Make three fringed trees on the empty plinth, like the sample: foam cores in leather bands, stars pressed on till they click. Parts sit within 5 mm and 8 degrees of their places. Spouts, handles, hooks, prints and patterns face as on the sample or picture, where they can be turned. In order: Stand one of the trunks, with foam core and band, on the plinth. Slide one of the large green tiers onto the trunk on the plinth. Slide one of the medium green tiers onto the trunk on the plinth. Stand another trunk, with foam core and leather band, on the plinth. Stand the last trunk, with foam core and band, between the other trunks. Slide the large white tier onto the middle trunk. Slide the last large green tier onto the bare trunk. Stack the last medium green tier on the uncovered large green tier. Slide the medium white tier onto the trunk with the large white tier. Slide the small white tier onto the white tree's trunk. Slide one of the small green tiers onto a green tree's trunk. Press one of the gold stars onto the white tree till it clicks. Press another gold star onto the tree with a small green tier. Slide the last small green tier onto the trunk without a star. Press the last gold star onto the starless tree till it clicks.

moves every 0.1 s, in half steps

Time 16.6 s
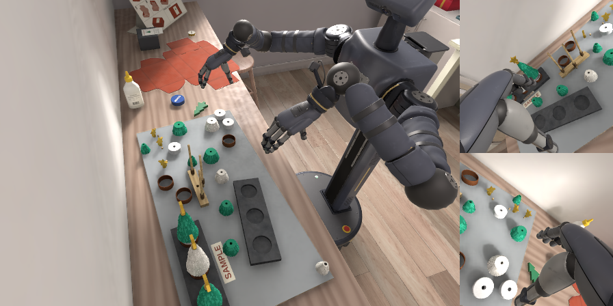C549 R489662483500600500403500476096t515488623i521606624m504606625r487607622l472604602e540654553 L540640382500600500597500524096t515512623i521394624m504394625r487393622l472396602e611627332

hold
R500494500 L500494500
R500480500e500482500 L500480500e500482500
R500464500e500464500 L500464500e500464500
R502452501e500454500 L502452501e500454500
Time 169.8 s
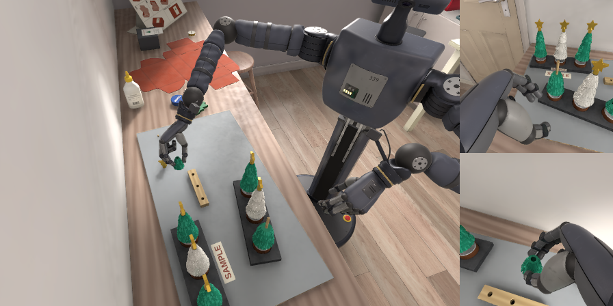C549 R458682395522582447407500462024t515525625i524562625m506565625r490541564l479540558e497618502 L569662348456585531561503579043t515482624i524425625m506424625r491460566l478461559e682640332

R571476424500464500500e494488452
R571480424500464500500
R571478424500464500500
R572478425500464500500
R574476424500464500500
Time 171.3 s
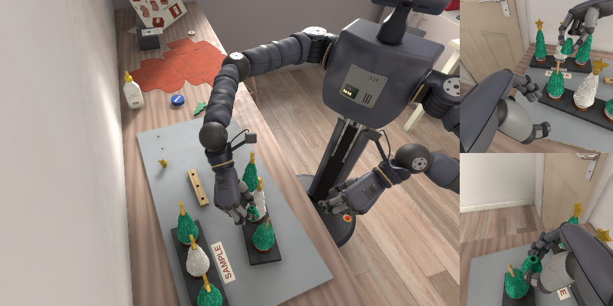C549 R516661336556582489480500402024t515525625i524562625m506565625r490541564l479540558e507623444 L569662348456585531561503579043t515482624i524425625m506424625r491460566l478461559e682640332

R525490474500488500500
hold
R499500502
hold
hold
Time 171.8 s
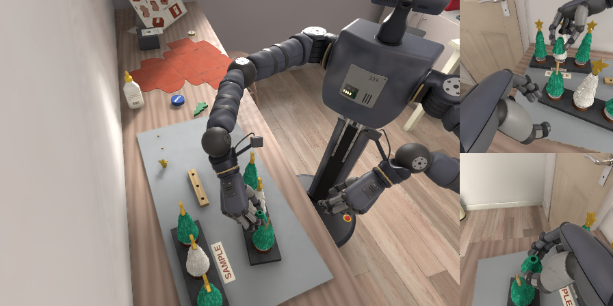C549 R519660333557582492486500401024t515525625i524562625m506565625r490541564l479540558e510623439 L569662348456585531561503579043t515482624i524425625m506424625r491460566l478461559e682640332

hold
R526502509502500510500
R547504519503500515500
R541506520501500511500
R519510511
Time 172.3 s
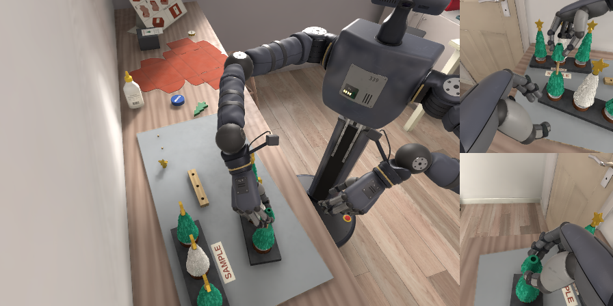C549 R526661336550586492485500401024t515525625i524562625m506565625r490541564l479540558e507620443 L569662348456585531561503579043t515482624i524425625m506424625r491460566l478461559e682640332

R506518502
R500522500
R500514500
hold
hold
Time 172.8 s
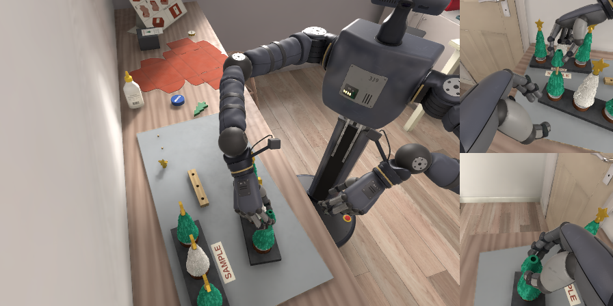C549 R527665336551586493485500401024t515525625i524562625m506565625r490541564l479540558e507622444 L569662348456585531561503579043t515482624i524425625m506424625r491460566l478461559e682640332

hold
hold
R498526499e501508498
R500548500e501516496
R502554501e501524498
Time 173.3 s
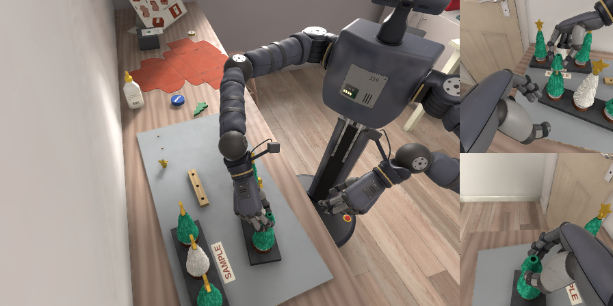C549 R527670336550586493486500401024t515525625i524562625m506565625r490541564l479540558e508623443 L569662348456585531561503579043t515482624i524425625m506424625r491460566l478461559e682640332

R500544500
R499528502502500501500
hold
hold
hold
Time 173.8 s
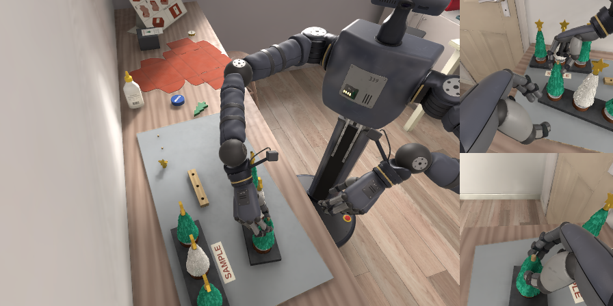C549 R527676336550586493485501401024t515525625i524562625m506565625r490541564l479540558e508627443 L569662348456585531561503579043t515482624i524425625m506424625r491460566l478461559e682640332

R500504500t501501500i500499500
R500508500t499500500i500499500
Rt500498500i500502500m500502500
R500498500t500497500i500503500m500503500
R494490500t500496500i500505500m500505500
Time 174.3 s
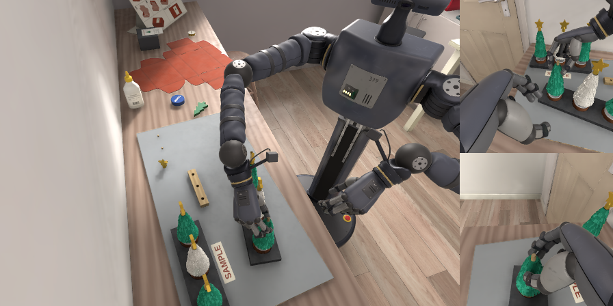C549 R527677336550586493486501401028t515523625i524564625m506567625r490541564l479540558e508627443 L569662348456585531561503579043t515482624i524425625m506424625r491460566l478461559e682640332

R487478502t500493500i500511500m500508500r500500501
R469458508t500495500i500511500m500508500l500500501
R453446518t500497500
R436460537500502506500r500500501
R425486557502502510500l500499501e474484549
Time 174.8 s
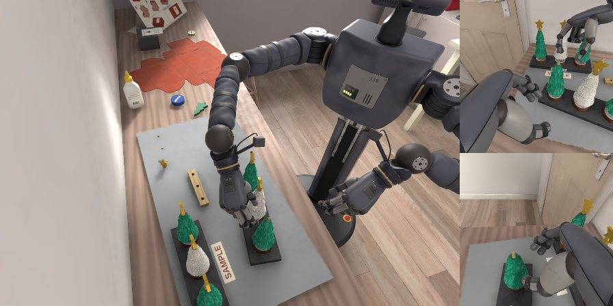C549 R515667342548588493485501401044t515517625i524576625m506576625r490541565l479540559e505624447 L569662348456585531561503579043t515482624i524425625m506424625r491460566l478461559e682640332

R420510568502502513500e472486557
R423522571504502514500t500501500e473498562
R426530574504504514500e475508563
R427532572502504513500e479506561
R427532572502502513500e482506558
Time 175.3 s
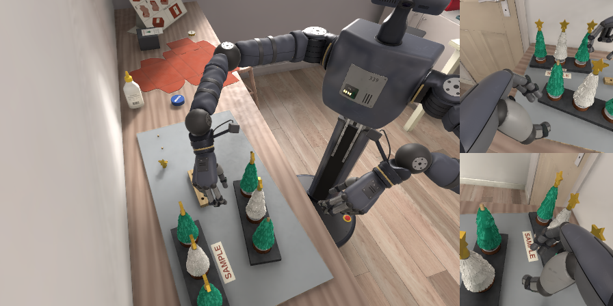C549 R494674361537593494481501402043t515518625i524576625m506576625r490541566l478539559e499623463 L569662348456585531561503579043t515482624i524425625m506424625r491460566l478461559e682640332

R427528572502502513500e486506556
R427530572504504514500e488508551
R425530572504504514500e491508550
R427532572502502513500e494510550
R427532572502502513500e495510546
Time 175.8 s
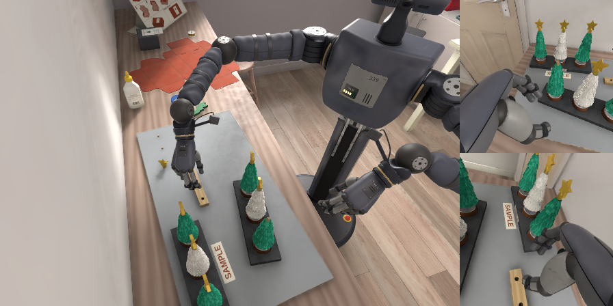C549 R474682381525597496479501402043t515518625i524576625m506576625r490541566l478539559e496625478 L569662348456585531561503579043t515482624i524425625m506424625r491460566l478461559e682640332

R426530571504504514500
R425530572504504514500
R427530572502504513500
R427530572502504513500
R426530571504502514500e502508525
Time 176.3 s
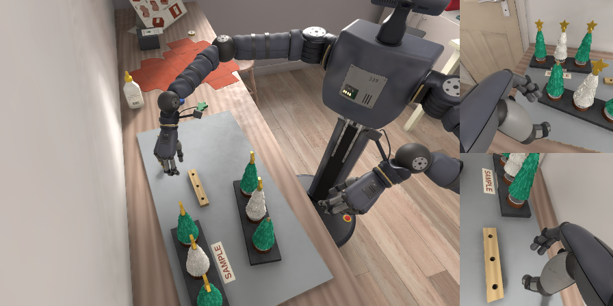C549 R454691400513599498475501403043t515518625i524576625m506576625r490541566l478539559e496629488 L569662348456585531561503579043t515482624i524425625m506424625r491460566l478461559e682640332

R426530571504502514500e501510520
R427532572502504513500e503512521
R429532571502504513500
R439526558502502513500
R454518545502502510500
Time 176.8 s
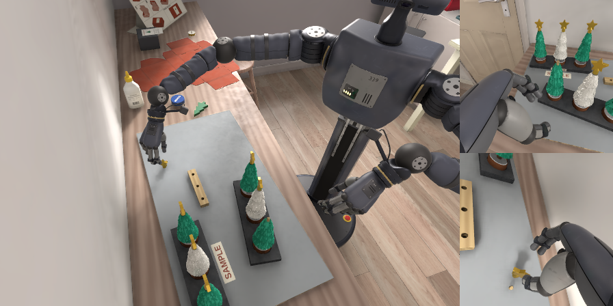C549 R435698418502600500473500404043t515518625i524576625m506576625r490541566l478539559e496633493 L569662348456585531561503579043t515482624i524425625m506424625r491460566l478461559e682640332

R475510526
hold
R500500500
hold
R501502498t500505500i499496500m500496500
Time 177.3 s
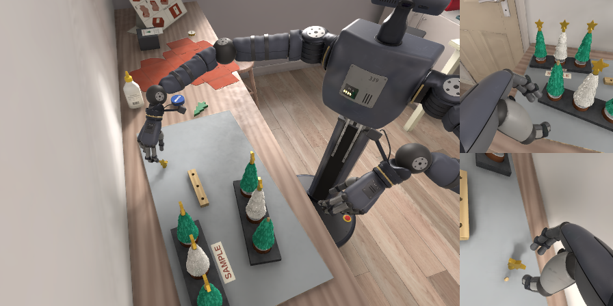C549 R433699420500600500473500404041t515519625i524575625m506575625r490541566l478539559e496634493 L569662348456585531561503579043t515482624i524425625m506424625r491460566l478461559e682640332

R511518496500502500500i499495500m500495500
R518534494t500506500i500495500m500495500
R514540496t500505500i500495500m500495500
R508538497t500505500i500495500m500495500
R504528498t500505500i500495500m500495500
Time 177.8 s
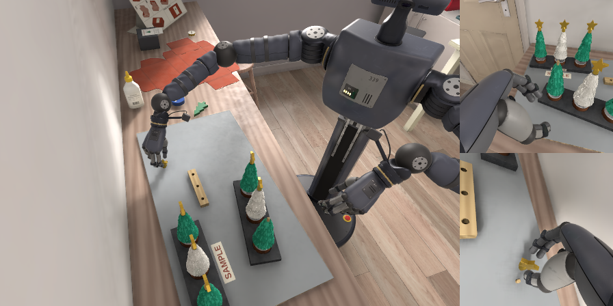C549 R436708419500600500472500404026t515526625i524567625m506568625r490541566l478539559e497637493 L569662348456585531561503579043t515482624i524425625m506424625r491460566l478461559e682640332

R500516500t500505500i500495500m500495500
R500506500t500505500i500495500m500495500
Rt500505500i500495500m500495500
Rt500505500i500495500m500495500
Rt500505500i500495500m500495500
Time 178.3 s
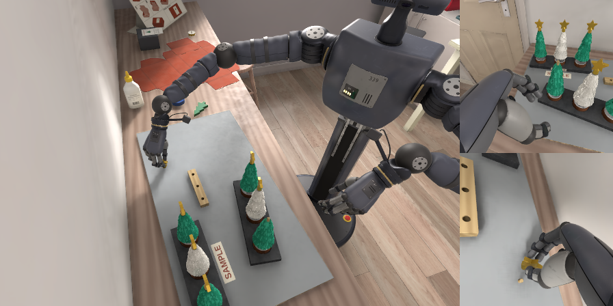C549 R436709419500600500472500404011t515534625i524560626m506560625r490541566l478539559e497638492 L569662348456585531561503579043t515482624i524425625m506424625r491460566l478461559e682640332

Rt500505500i500495500m500495500
Rt500506500i500495500m500495500
Rt500506500i500494500m500495500
Rt500505498i500498499m500498499
R500500500t501511495i499496497m499496497r500500499l501500499
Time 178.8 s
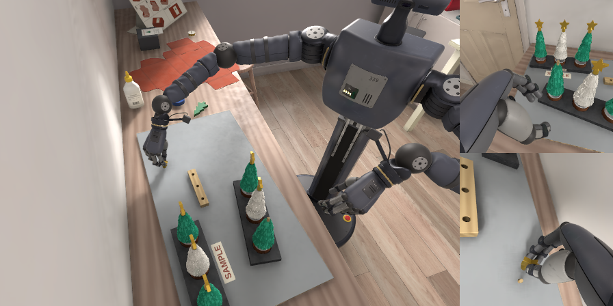C549 R436709419500600500472500404005t515536625i524556626m507556626r490541566l478539559e497638492 L569662348456585531561503579043t515482624i524425625m506424625r491460566l478461559e682640332

Rt501518493i498493497m499493496r500500497l501500497
Rt502518493i498492497m499492496
Ri498491497r500500497
R501494498r500500497l501501497
R507474495500504500500
